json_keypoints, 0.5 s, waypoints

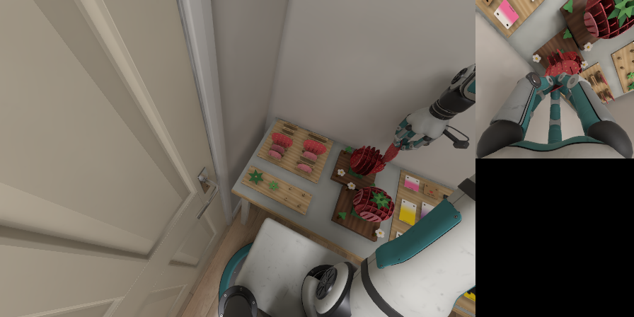R 623 -94 249, -4 0 -100, 1 100 0, 8, tips 0 -10 145, 11 -3 147, 7 11 147, -7 11 147, -11 -3 147. Base. Camera 2 218 831, 44 24 -87, 48 -88 0
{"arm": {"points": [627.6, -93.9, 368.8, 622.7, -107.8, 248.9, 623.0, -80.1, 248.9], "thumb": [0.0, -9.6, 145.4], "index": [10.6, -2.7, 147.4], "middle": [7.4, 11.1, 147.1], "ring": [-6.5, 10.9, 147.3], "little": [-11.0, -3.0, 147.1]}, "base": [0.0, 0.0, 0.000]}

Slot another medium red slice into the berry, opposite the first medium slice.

{"arm": {"points": [624.7, -96.1, 344.4, 620.2, -106.2, 224.5, 620.4, -86.2, 224.5], "thumb": [0.0, -7.2, 144.1], "index": [7.4, 2.3, 144.7], "middle": [4.8, 6.3, 144.5], "ring": [-3.4, 4.6, 144.2], "little": [-8.9, 2.0, 145.1]}}
